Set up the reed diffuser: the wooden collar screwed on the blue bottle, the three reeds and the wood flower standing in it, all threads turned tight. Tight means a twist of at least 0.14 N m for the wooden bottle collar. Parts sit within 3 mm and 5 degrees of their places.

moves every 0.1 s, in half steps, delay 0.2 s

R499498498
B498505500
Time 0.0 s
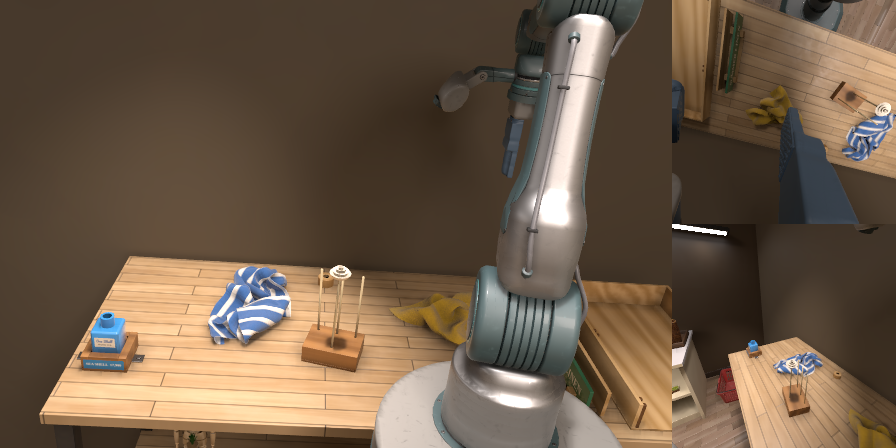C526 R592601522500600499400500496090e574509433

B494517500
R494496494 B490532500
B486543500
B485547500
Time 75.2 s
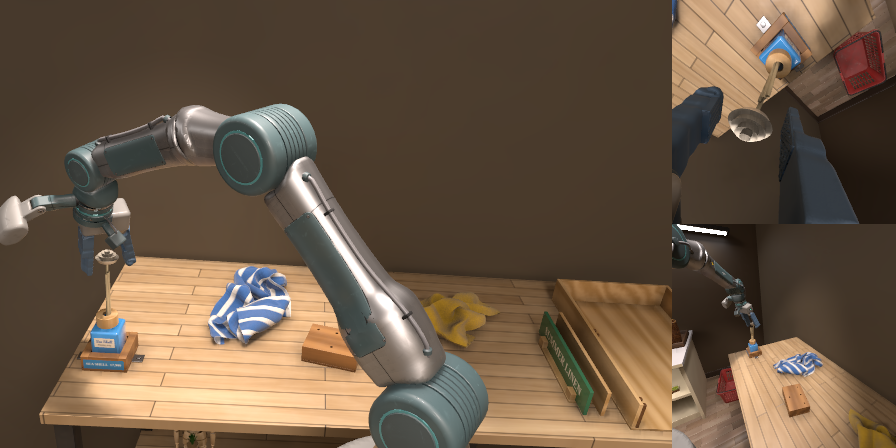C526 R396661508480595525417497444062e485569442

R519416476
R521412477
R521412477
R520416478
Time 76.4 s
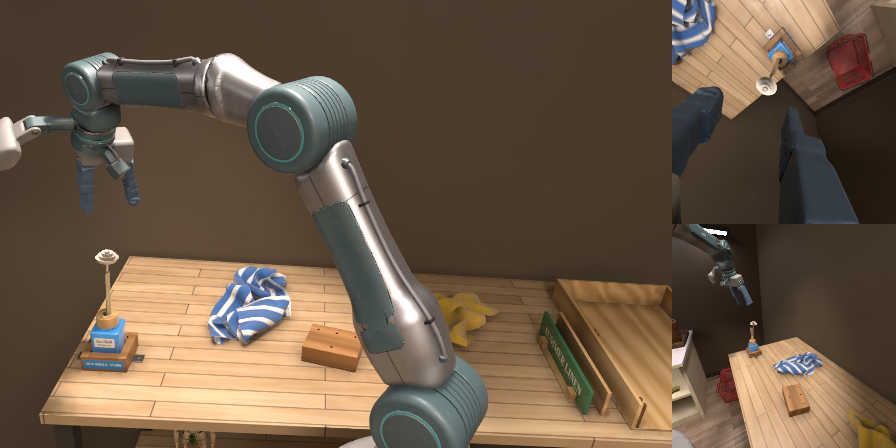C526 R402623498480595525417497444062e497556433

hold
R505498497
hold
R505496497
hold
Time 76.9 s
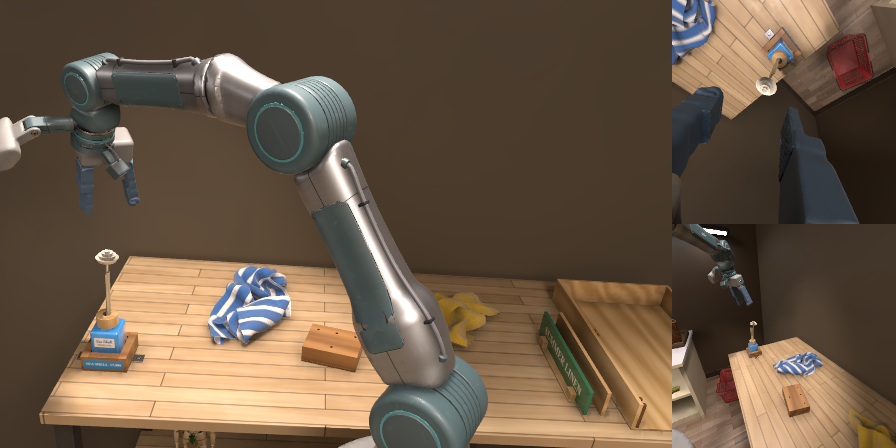C526 R402623498480595525417497444062e497556433

hold
hold
R498522508498500501500
R494548517496500500500
R490570526494500501500
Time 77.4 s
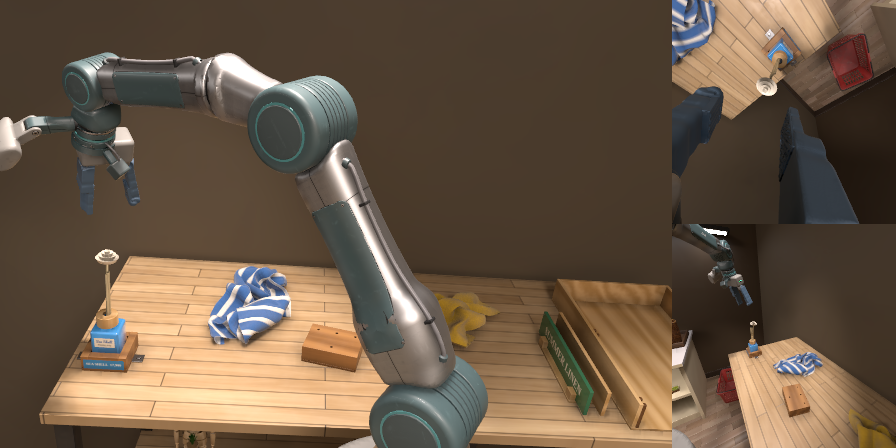C526 R403623498479595525417497444062e497556433

R487576530495500503500
R489580529495500503500
R489580529495500503500
R489574525497500502500
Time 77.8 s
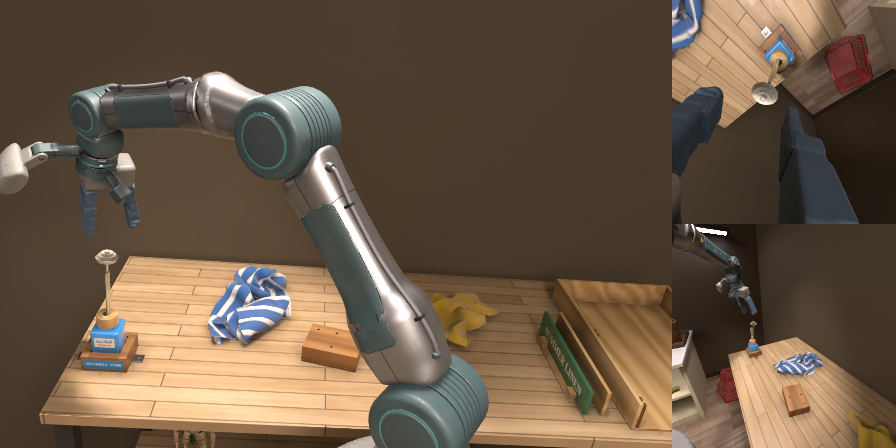C526 R400640505479596520417493444062e492561438

R491564517498500501500
R497550506
R504536503
R504518500
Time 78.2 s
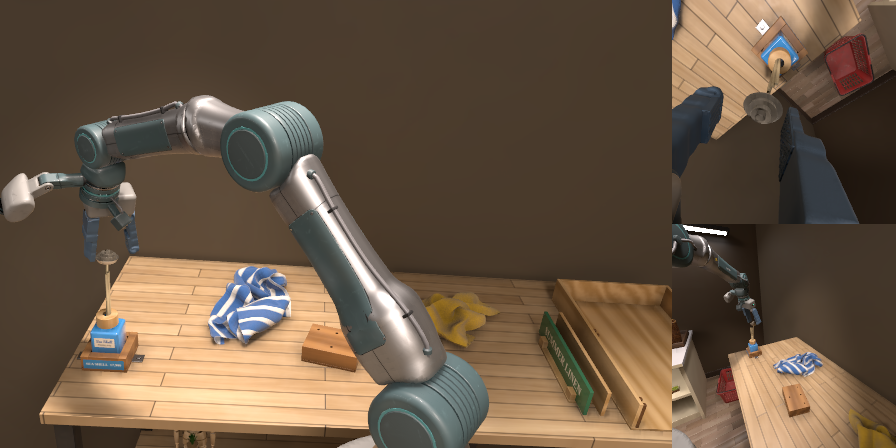C526 R397655510478596518417491445062e487568444

hold
hold
R503496496500500500477
hold
hold
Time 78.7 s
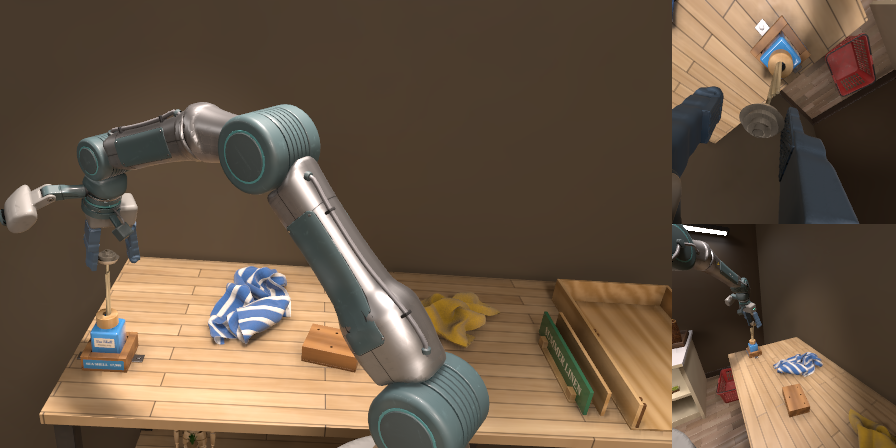C526 R397659510478596518417491445062e486569445

hold
hold
hold
R503492498
R504488495503500501500
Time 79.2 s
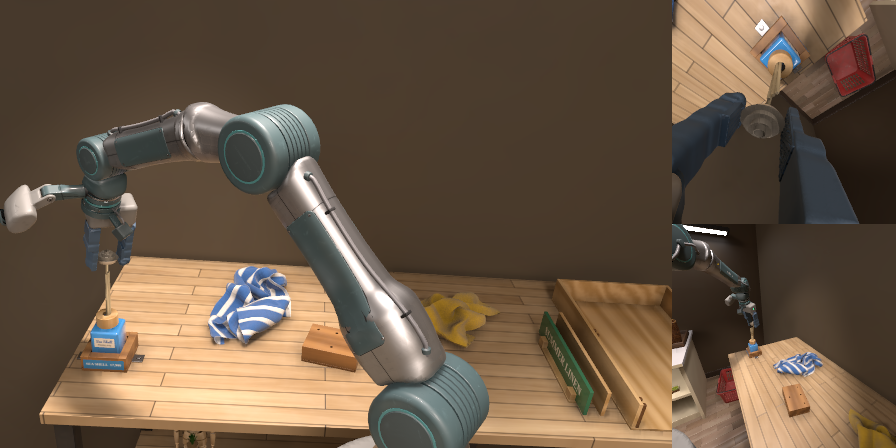C526 R397659510478596518417491445041e486569445

R504488495504500503500
R505490493505500504500
R504494491506500503500
R503496489507500501500
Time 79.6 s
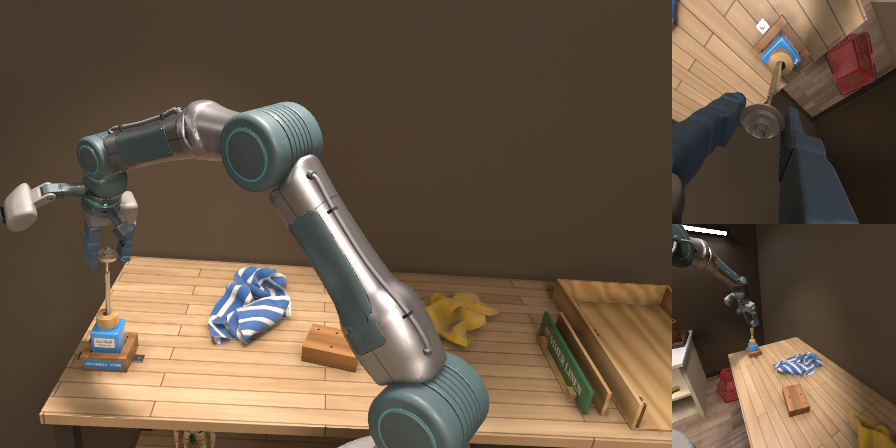C526 R397658510477595519417491444041e487568445

R501496490507500501500
R501498490506502499500
R501498493507500496500
R499500494505500497500
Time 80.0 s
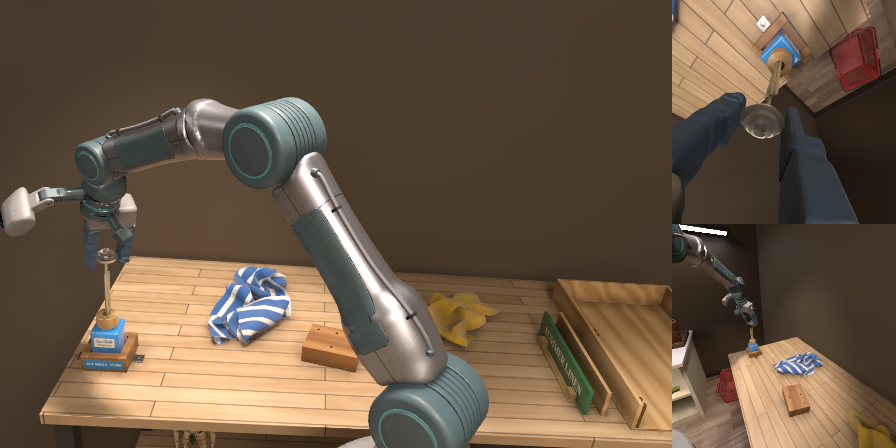C526 R398658508476594524417493444041e488566442

R500500496503500498500
R501502497
R501502497
R503502496
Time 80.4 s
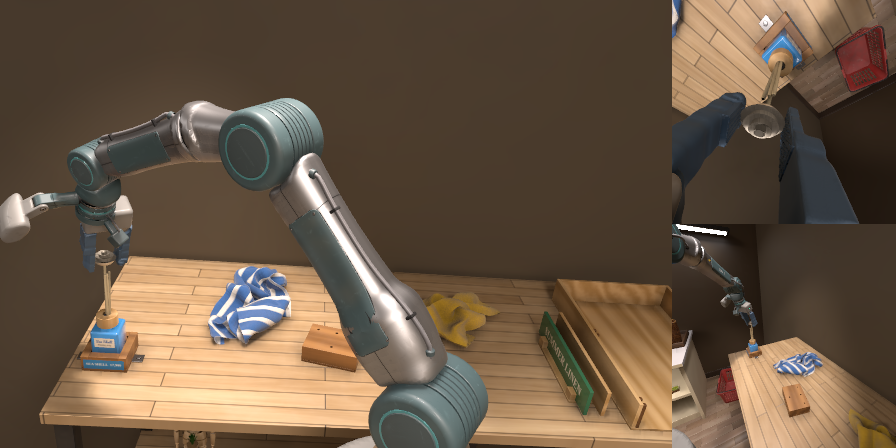C526 R397658507478594527417497444041e487566441

R503502496
R503502496
hold
hold
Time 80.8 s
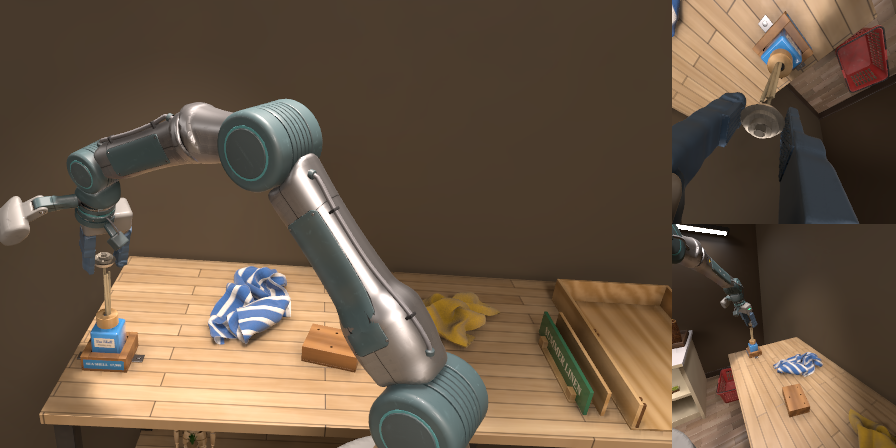C526 R397659507478594527417497444041e486566441

hold
R502496499
R502494499
R503492501496500500500
R503492501
R499494503495500498500
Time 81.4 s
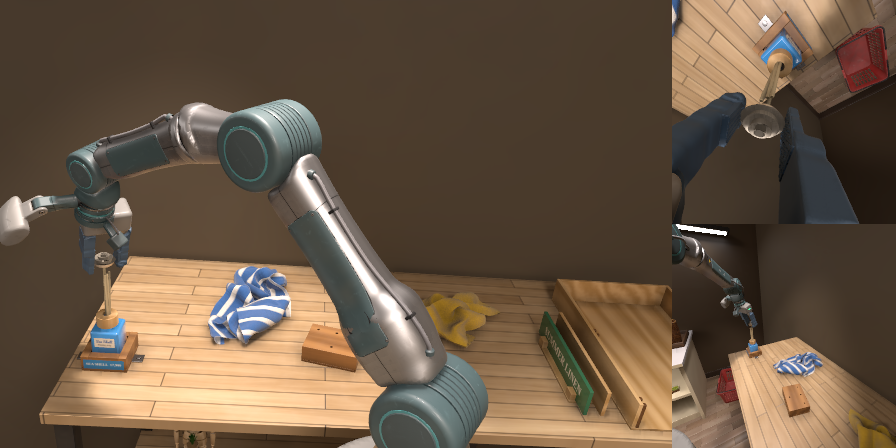C526 R397659507478594527417497444041e486567441

R498496501494500497500
R498498501495500496500
R500500500498500497500
R499500498501500497500
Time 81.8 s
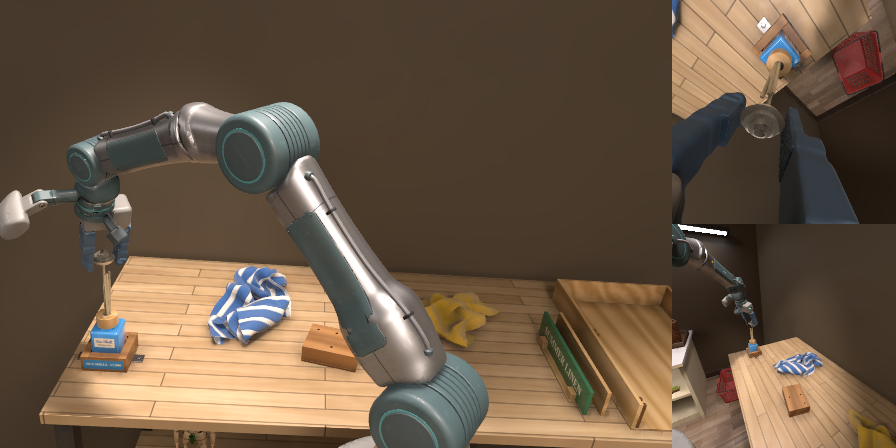C526 R396659508480595523417496444041e485568443

R498498497503500496500
R499498494504500495500
R499498494
R500500496
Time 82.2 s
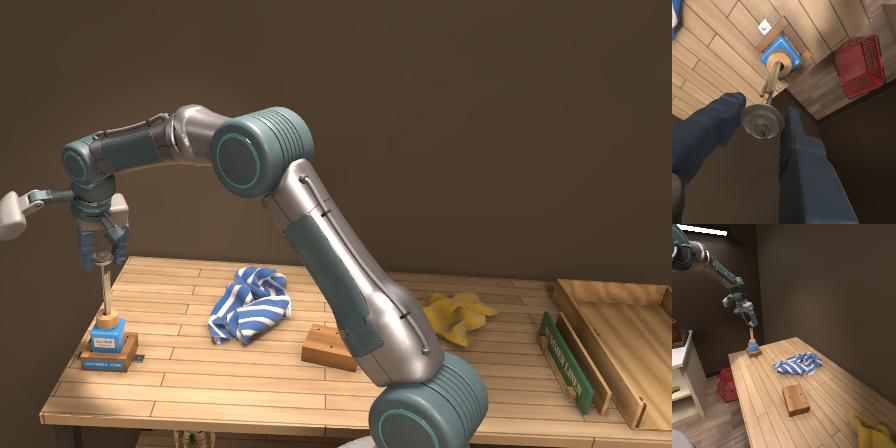C526 R396659508482596523417498444041e483570443

R503500498
R503500498
R503502498
hold
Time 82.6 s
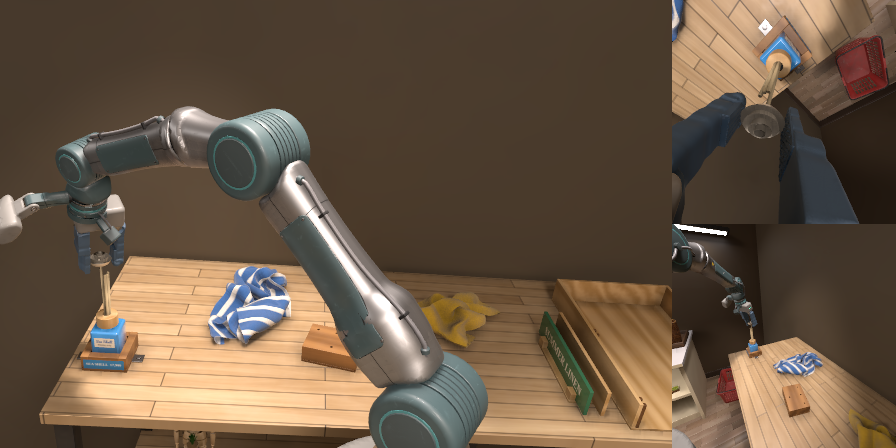C526 R395660508484596524417500444041e483571443

hold
R503502498499500498521
hold
hold
hold
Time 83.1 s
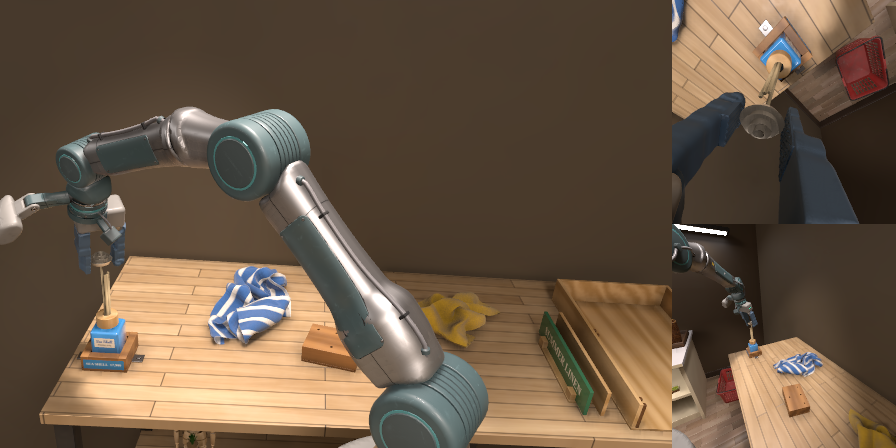C526 R395660508484596524417500444049e482571443

R502482495
R500458488
R504434482
R512418477
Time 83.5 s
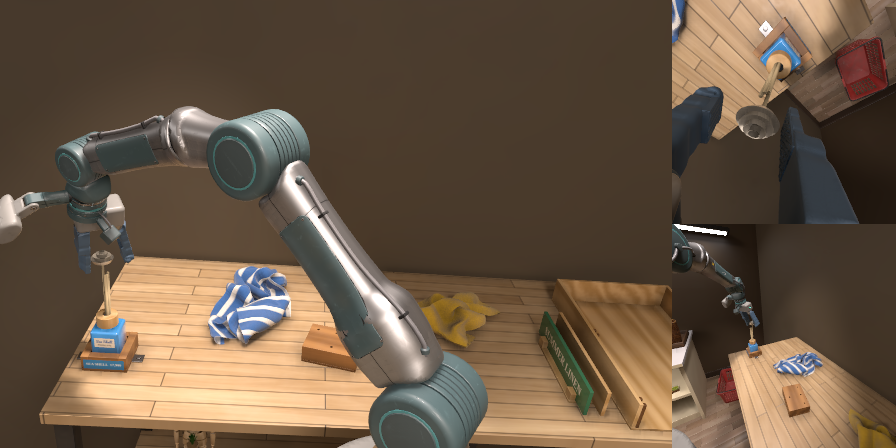C526 R395658507484596524417500444062e483571443

R517410477
R519410476
R517414477
R515420478
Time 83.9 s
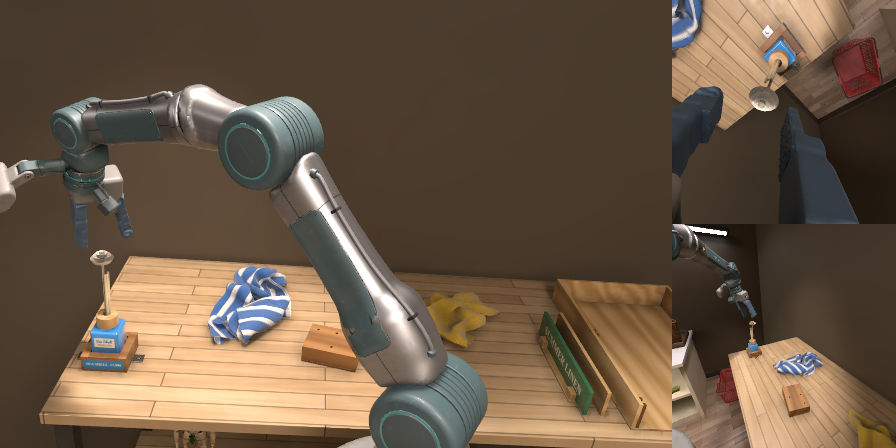C526 R397641503484596524417500444062e487565439

R513430482
R512446484
R508466489
hold
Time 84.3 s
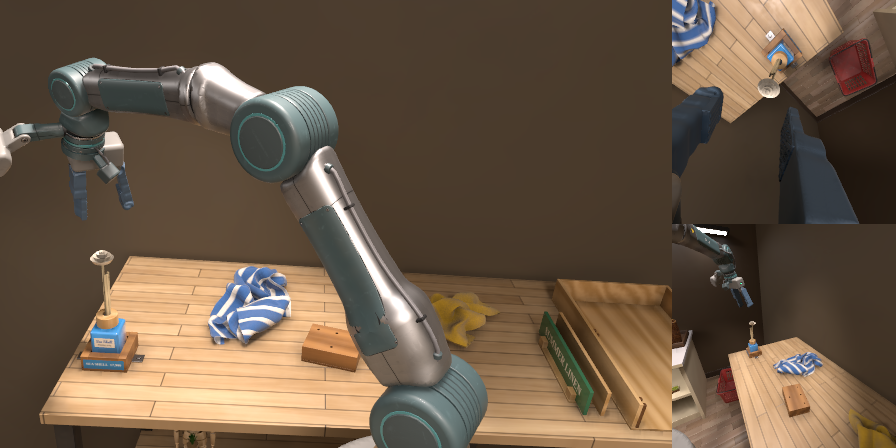C526 R400625499484596524417500444062e491560435

R503496498
hold
hold
hold
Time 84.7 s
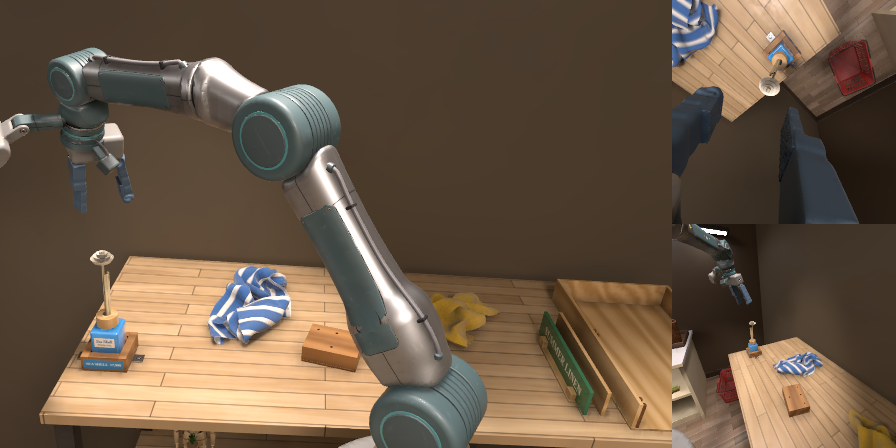C526 R400623498484596524417500444062e492560435

hold
hold
hold
hold
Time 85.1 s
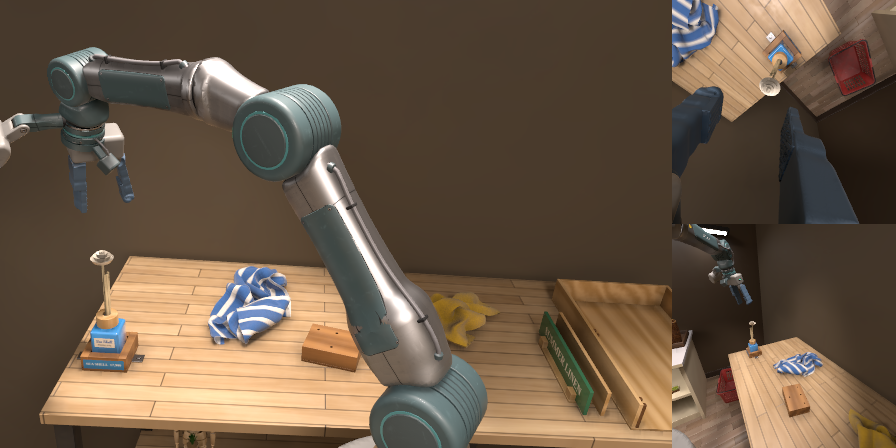C526 R400623498484596524417500444062e492560435

hold
hold
hold
hold
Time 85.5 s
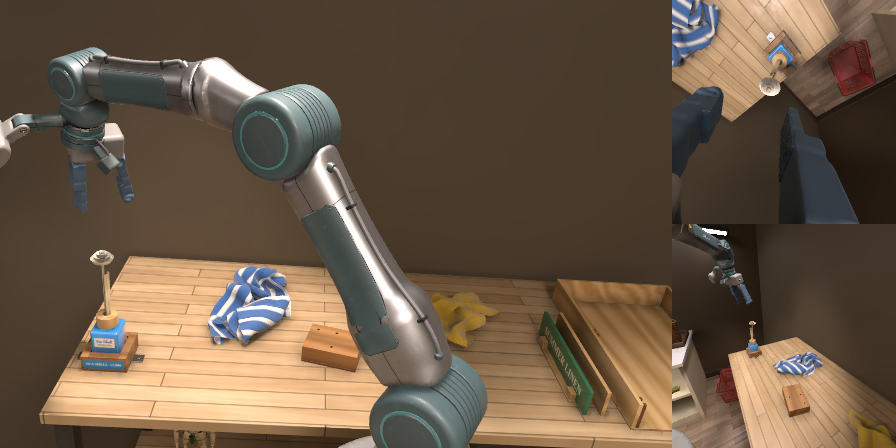C526 R400623498484596524417500444062e492560435

done
